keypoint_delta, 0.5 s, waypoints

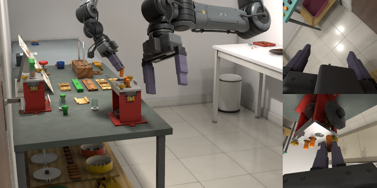R -96 386 1813, 57 76 -32, 31 16 94, 14. L 61 264 1030, 9 88 -46, -72 38 58, 94. Base. Camera 593, 0 27 96, 100 0 0

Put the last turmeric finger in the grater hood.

R501515462508494501515483489 L500500500
